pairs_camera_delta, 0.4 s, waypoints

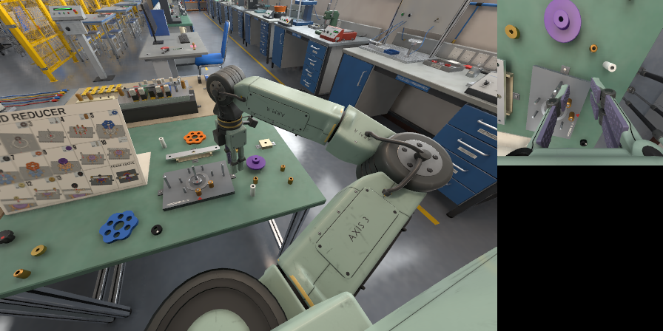R -49 -9 568, 0 69 72, 56 60 -57, 36. Base. Camera 522, 0 -69 -72

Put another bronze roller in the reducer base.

position x=+72 y=+16 z=+35 rotation rx=-0.1 ry=-2.5 rz=-2.8
